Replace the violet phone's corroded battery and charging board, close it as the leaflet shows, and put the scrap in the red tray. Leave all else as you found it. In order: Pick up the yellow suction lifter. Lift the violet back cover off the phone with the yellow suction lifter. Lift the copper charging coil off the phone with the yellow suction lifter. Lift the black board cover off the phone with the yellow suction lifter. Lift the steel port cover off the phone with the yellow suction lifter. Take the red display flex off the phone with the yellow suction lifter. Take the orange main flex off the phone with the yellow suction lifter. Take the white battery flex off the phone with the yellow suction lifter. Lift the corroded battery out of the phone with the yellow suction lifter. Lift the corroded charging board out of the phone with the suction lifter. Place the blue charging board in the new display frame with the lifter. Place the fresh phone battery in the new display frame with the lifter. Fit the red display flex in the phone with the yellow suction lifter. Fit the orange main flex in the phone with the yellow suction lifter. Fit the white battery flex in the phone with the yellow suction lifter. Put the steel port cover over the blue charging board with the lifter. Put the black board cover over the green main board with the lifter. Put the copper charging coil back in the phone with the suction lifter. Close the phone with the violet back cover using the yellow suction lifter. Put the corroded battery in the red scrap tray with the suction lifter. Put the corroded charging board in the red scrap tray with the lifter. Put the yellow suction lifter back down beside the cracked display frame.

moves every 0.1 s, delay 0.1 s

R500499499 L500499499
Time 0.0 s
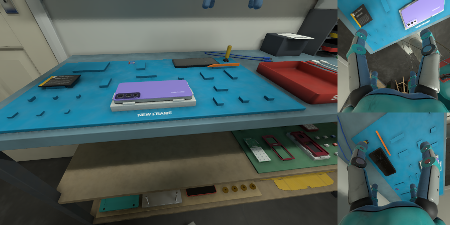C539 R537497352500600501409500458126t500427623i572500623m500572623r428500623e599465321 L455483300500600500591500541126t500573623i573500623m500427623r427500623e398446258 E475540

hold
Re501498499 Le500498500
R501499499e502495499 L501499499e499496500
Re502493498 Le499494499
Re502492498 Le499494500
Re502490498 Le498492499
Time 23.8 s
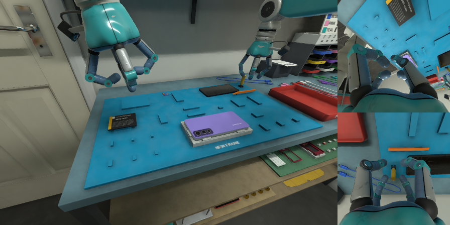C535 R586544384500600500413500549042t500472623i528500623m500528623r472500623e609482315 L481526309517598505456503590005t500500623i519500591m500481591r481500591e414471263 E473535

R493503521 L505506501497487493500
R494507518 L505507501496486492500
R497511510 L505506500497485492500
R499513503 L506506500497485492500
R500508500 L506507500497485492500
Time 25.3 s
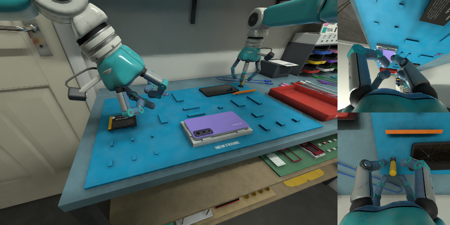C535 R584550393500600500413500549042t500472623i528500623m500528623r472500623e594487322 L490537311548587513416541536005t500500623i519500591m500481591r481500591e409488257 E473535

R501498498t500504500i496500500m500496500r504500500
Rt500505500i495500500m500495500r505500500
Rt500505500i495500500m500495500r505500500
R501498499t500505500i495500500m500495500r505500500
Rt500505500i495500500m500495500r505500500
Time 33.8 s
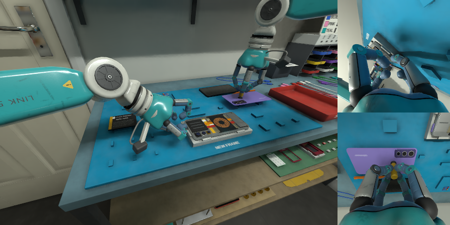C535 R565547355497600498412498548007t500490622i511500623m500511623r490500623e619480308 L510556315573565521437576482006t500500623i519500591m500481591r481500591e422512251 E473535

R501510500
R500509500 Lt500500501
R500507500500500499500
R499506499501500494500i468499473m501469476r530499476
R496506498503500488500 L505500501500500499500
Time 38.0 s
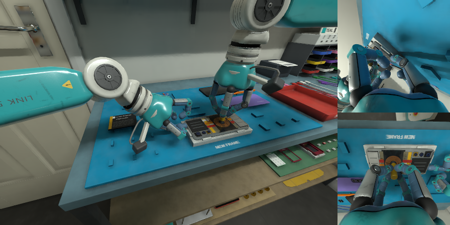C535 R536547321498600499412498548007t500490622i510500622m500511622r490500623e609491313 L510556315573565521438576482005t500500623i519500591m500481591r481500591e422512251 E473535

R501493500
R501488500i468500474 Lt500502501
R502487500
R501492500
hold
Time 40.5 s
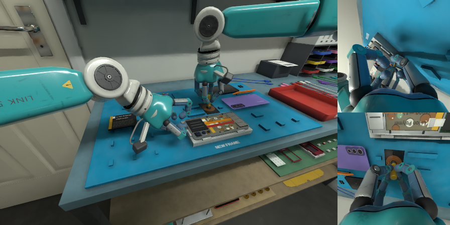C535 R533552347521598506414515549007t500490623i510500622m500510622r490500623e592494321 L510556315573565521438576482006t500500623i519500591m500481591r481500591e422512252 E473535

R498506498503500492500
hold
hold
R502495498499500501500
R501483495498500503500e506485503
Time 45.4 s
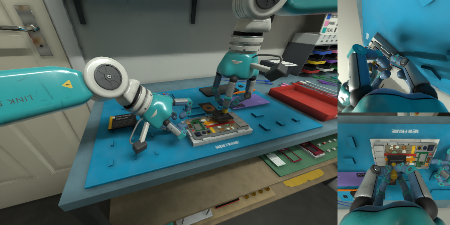C535 R541543325499600498412500548007t500490623i510500623m500510622r490500623e612484312 L510556315573565521438576482006t500500623i519500591m500481591r481500591e422512251 E473535

R551500517 Lt500501501
R551500518
R552499518
R551501517
R544508514
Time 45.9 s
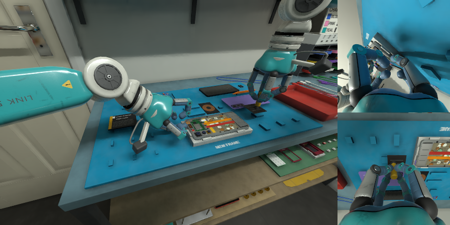C535 R570543335499600498412500548007t500490623i510500623m500510622r490500623e628467299 L510556315573565521438576482005t500500623i519500591m500481591r481500591e422512251 E473535

R535516511
R521518507
R508515502
R501511500 Lt500502501
R500508499501500499500
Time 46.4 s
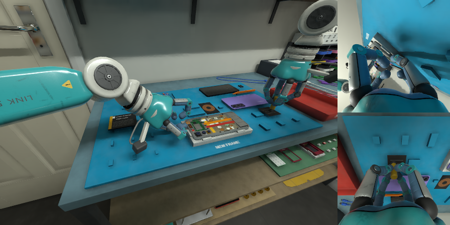C535 R585551340499600498412500548007t500490623i510500623m500510622r490500623e630464295 L510556315573565521438576482005t500500623i519500591m500481591r481500591e422512251 E473535

R498505499502500494500
R496505498503500489500
R494505497504500486500
R494506497504500485500
R494506497504500485500 Lt500501501
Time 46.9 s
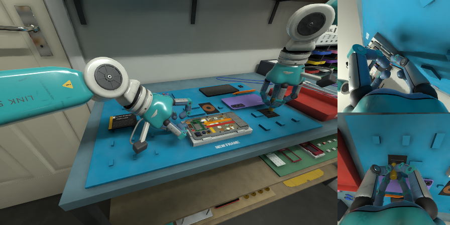C535 R584552340511599502413509548007t500490623i510500622m500510622r490500622e629469298 L510556315573565521438576482006t500500623i519500591m500481591r481500591e422512252 E473535

R494507497503500487500
R497507498502500492500
R499506499
R501506499
hold
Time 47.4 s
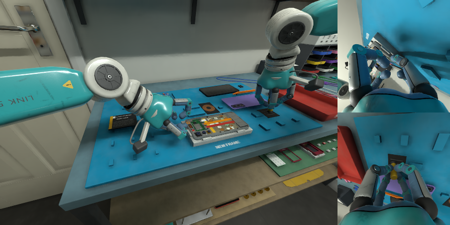C535 R582552339532594509416524549007t500490623i510500622m500510622r490500622e624476303 L510556315573565521438576482006t500500623i519500591m500481591r481500591e422512252 E473535

R501504499
R500496499
R498485498499500502500e502487499
R490475495498500506500e503481498
R481473491497500509500
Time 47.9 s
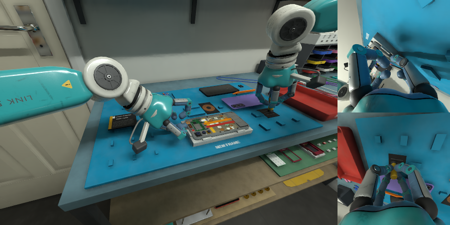C535 R581549338531595508416524549007t500490623i510500622m500510622r490500623e624474303 L510556315573565521438576482005t500500623i519500591m500481591r481500591e422512251 E473535

R471482487497500510500
R464492484497501511500 Lt500502500
R461498482497501511500
R461498482497500510500
R464498484497500510500
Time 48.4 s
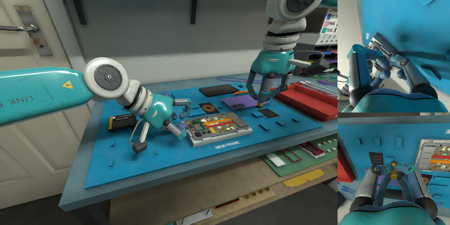C535 R564542331513599503413510549007t500490623i510500622m500510622r490500623e623474304 L510556315573565521438576482006t500500623i519500591m500481591r481500591e422512251 E473535

R469498486497500509500 Lt500501501
R479499490498500506500 Lt500500501
R488499494499500504500
R495499497 Lt500501501
hold
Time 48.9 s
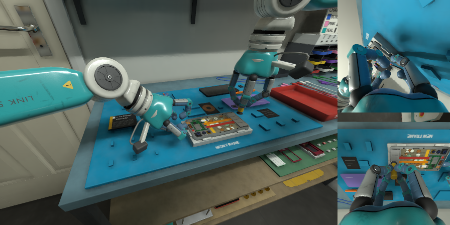C535 R548542324499600499412500548007t500490623i510500622m500510622r490500623e619480308 L510556315573565521438576482005t500500623i519500591m500481591r481500591e422512251 E473535

hold
R502505500
R502511500499499499500 Lt500501501
R501511500
R500508500
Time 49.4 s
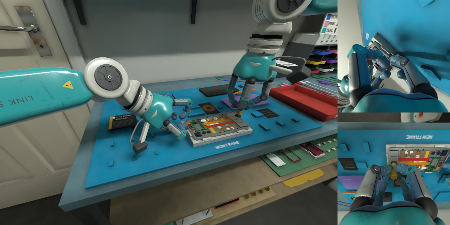C535 R548545324500600498412501548007t500490623i510500622m500510622r490500623e618482308 L510556315573565521438576482006t500500623i519500591m500481591r481500591e422512251 E473535

R501505500
R501503500
R501503500
hold
R502500500
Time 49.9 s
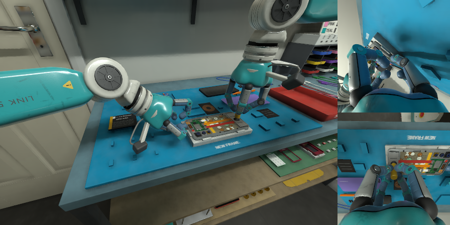C535 R548547324500600498412501548007t500490622i510500622m500510622r490500622e618483308 L510556315573565521438576482006t500500623i519500591m500481591r481500591e422512251 E473535

R502498500
R501496500
R501492500 Lt500502501
R501488500
R501488500
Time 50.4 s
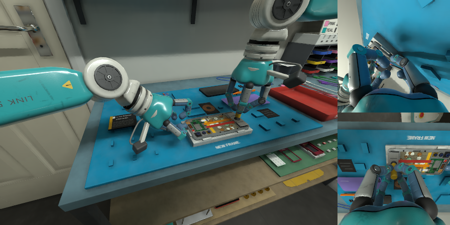C535 R548546324500600498412501548007t500490623i510500623m500510622r490500623e618482308 L510556315573565521438576482005t500500623i519500591m500481591r481500591e422512251 E473535

R501492500
hold
hold
hold
R511500507 L499498499
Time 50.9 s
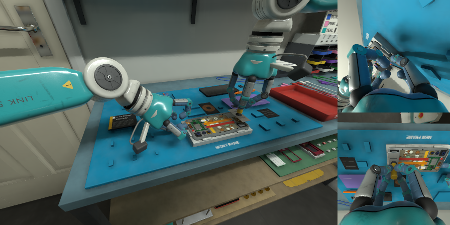C535 R548543324500600498412501548007t500490623i510500623m500510622r490500623e618481308 L510556315573565521438576482006t500500623i519500591m500481591r481500591e422512251 E473535

R521502514 L493496497
R526509517501501500500 L485493494
R524516516 L479488491t500499500
R516518510 L472479488
R507515503 L466471485t500499499
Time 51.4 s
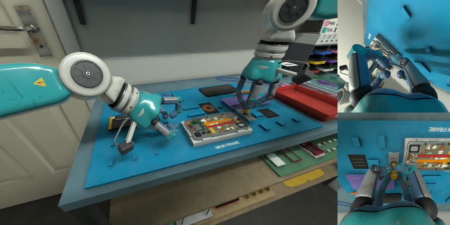C535 R559548331500600498412501548007t500490623i510500623m500510622r490500623e623477304 L503552312573564521438576482007t500501624i519500591m500481591r481500591e415511249 E473535

R501510499 L462468482500501501500
R500506499502500500500 L461469480501502502500
R501504497506500501500 L460473478502505505500
R502505495511500503500 L459478476503507508500
R502505493514500504500 L460481474504510511500
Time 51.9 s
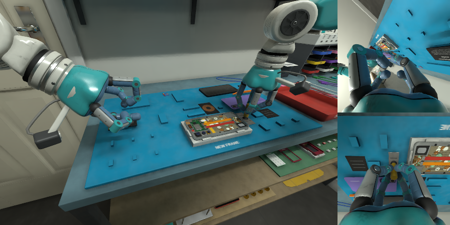C535 R560552332499600505412497548007t500490622i510500622m500511622r490500622e624479303 L481537302571568520433573487006t500500623i519500591m500481591r481500591e394503241 E473535

R503506492514501504500 L460483473504511513500
R503507492514501505500 L460484473504512514500
R503507491513500504500 L460485473505512514500
R502507493507500503500 L461485472505512514500
L462485473504511513500
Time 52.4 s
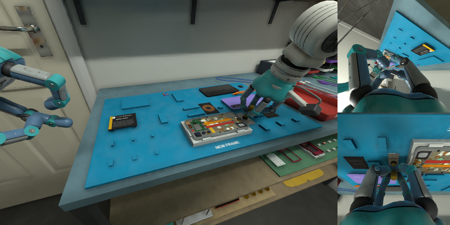C535 R560552329491595531413478544007t500491622i510500622m500511622r490500623e629475297 L458529286555582514417554509006t500500623i519500591m500481591r481500591e377489230 E473535

L465487476504510512500
L469489479503509511500
L479491486502506507500
L490495493501503504500
L497498498
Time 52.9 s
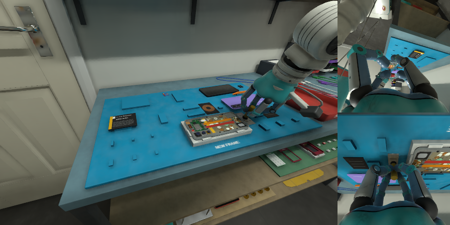C535 R560552329491594532413476544007t500490622i510500622m500511622r490500622e630474296 L441524275541590512411537525006t500500623i519500591m500481591r481500591e368478218 E473535

hold
hold
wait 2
L501499502
hold
hold
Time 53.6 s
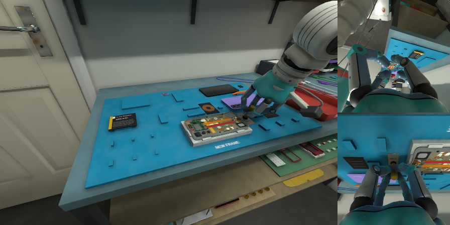C535 R560552329491594532413476544007t500491622i510500622m500511622r490500622e630474296 L441524275540591512410536526006t500500623i519500591m500481591r481500591e368478217 E473535

hold
R501497498
R498486497497500499500
R487476497495500498500
R476473493492500497500
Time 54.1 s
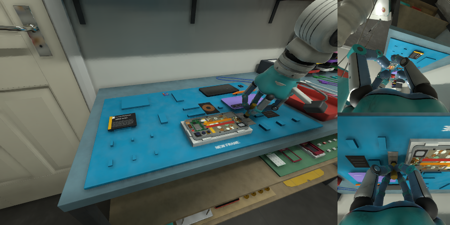C535 R559548328492595529413479545007t500490622i510500622m500511622r490500623e630472296 L441524275540591512410536526006t500500623i519500591m500481591r481500591e368478217 E473535

R466481488490500497500e477521526
R460491486489500497500
R457497484489500497500 L500499500500501500500
R457498484490499497500
R460497485491499497500
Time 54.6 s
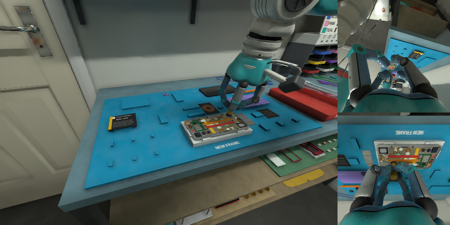C535 R539543321497599510413492548007t500490622i510500622m500511622r490500623e615485310 L441525275540591512411536526006t500500623i519500591m500481591r481500591e368478217 E473535

R466497487492500497500
R477498491494500498500
R487499494497500499500
R494499497
hold
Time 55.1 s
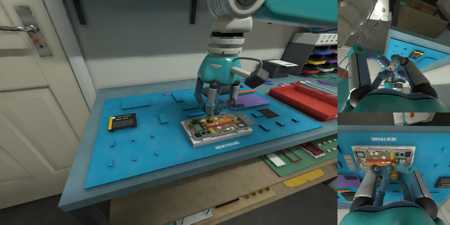C535 R525543316501600499412501548007t500490622i510500622m500511622r490500623e597494318 L441525275540591512411536526006t500500623i519500591m500481591r481500591e368478217 E473535

L500498499
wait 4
R500498499
hold
hold
R500503499500500501500
R500508500500500502500
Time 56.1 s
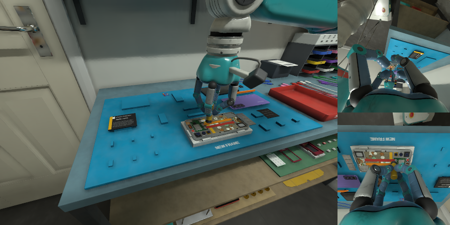C535 R525543316501600499412501548007t500490622i510500622m500511622r490500623e596494319 L441525275540591512411536526006t500500623i519500591m500481591r481500591e368478217 E473535

R500509500
R500507500501501501500
R500505500
R500502500
R500500499
